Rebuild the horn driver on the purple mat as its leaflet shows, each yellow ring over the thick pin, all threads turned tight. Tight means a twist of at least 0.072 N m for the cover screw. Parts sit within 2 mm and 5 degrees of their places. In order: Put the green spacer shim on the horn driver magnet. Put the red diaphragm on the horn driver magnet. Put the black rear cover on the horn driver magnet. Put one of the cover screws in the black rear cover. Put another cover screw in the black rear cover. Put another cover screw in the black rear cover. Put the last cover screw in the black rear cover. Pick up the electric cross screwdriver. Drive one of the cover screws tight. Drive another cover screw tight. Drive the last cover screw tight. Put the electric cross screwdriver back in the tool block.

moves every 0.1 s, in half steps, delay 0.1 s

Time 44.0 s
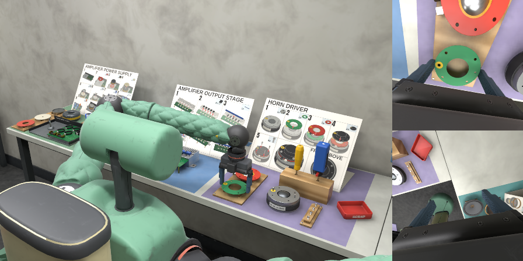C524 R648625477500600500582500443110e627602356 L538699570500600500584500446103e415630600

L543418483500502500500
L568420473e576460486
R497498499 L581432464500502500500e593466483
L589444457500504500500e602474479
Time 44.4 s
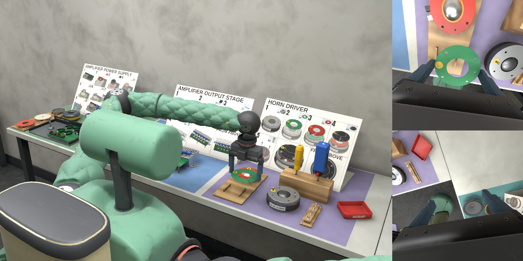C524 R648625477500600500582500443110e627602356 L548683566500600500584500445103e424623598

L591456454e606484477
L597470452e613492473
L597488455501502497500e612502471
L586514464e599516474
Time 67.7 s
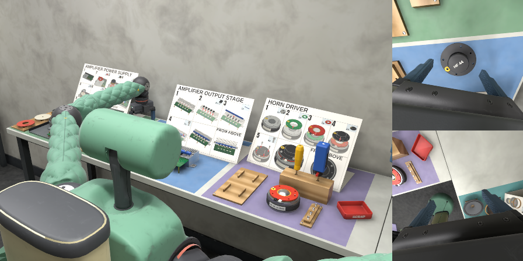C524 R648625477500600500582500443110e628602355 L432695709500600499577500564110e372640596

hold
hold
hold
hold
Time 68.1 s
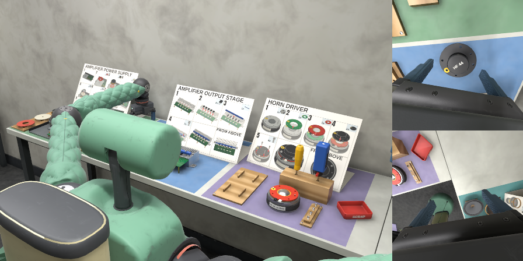C524 R648625477500600500582500443110e628602355 L432696708500600500577500564110e372640596

L501496497
hold
L502496496
hold
hold
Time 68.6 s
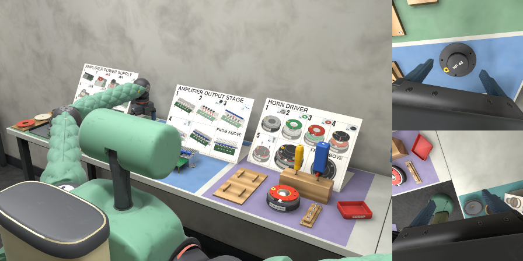C524 R648625477500600500582500443110e628602355 L433696708500600500577500564110e373640596

L498498497500500500492
L498512497e521502508
L499526498e521510508
L502532499500500500492
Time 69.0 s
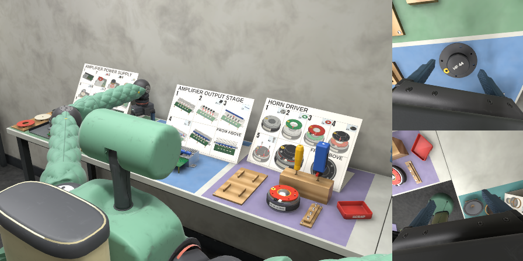C524 R648625477500600500582500443110e628602355 L433699708500600500577500563102e373640596

L501532497
L498520497500500500492
hold
L501494497502500499492
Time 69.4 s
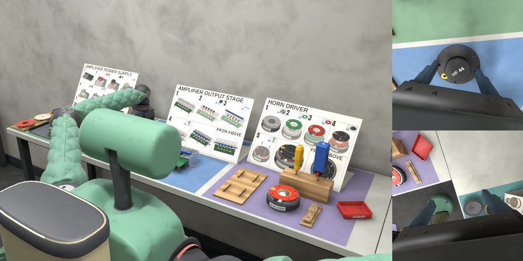C524 R648625477500600500582500443110e628602355 L433704708500600499577500563086e373642596

L501494497
hold
L499496498500500500460
L499496498500500500460
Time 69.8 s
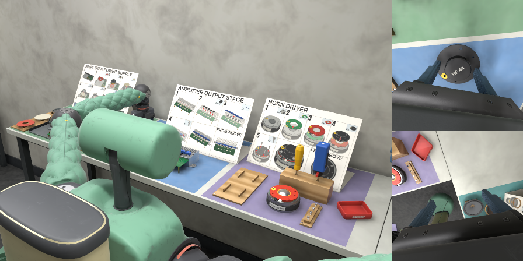C524 R648625477500600500582500443110e628602355 L433704708500600500577500563057e372642596

L499496498500500500460
L499496498500500500490
L501492497500500500490
L500474496500502500490
L502452492500504500500
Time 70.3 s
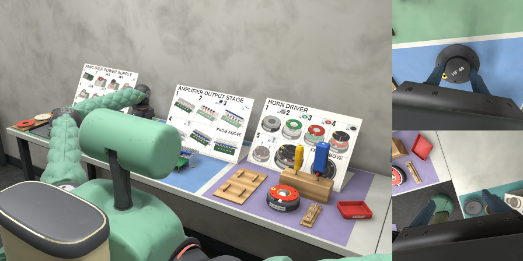C524 R648625477500600500582500443110e628602355 L433704708500600500577500563057e372642596

L508426479500510500500
L518410461500516500500
L529410444500522500500
L540422431500524500500
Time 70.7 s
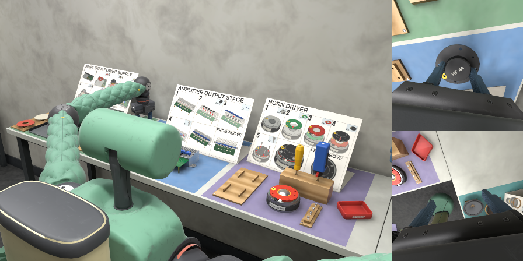C524 R648625477500600500582500443110e628602355 L435689703500600500582500557057e368636594

L550434420500524500500e485474491
L556446416498524501500e489476490
L563456415498526501500
L566464413497528499500
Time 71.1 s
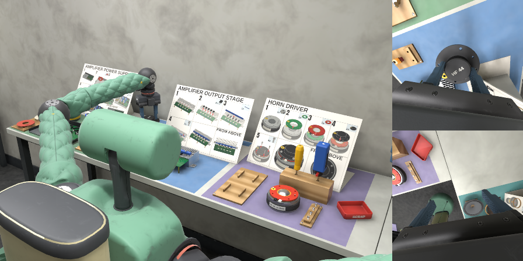C524 R648625477500600500582500443110e628602355 L444677689500600501590500543057e363632591

L571472412499530498500
L570476415500530500500
L574480415500532500500e520488506
L575484416497532499500e525484506
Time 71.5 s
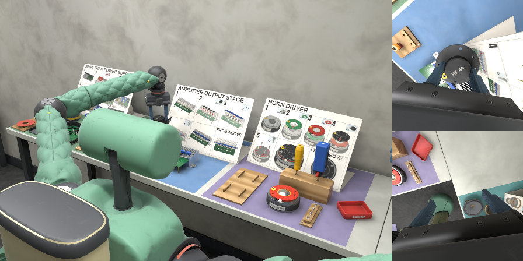C524 R648625477500600500582500443110e628602356 L458671672500600501597500523057e361630590

L579486414497534499500
L578488417498534501500
L578492417500534500500
L579494419499534498500
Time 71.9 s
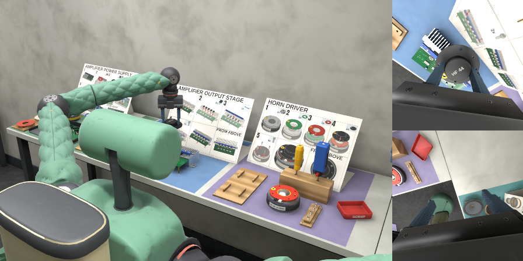C524 R648625477500600500582500443110e628602356 L475669652499600500600501497057e366627592

L579494419499536498500e549490515
L577494422500534500500e553486514
L578496421500534500500e559488516
L581498422499536498500e564490517
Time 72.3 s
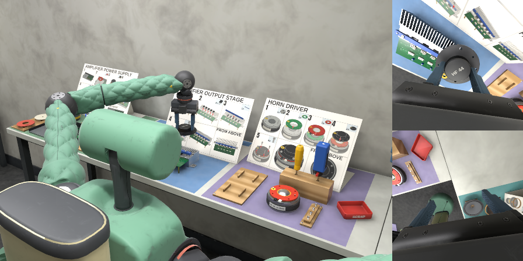C524 R648625477500600500582500443110e628602356 L490668638500600501597500475057e371625593

L581498422499536498500
L580498423500534500500
L580500423500536500500
L581500422500536500500e578492513
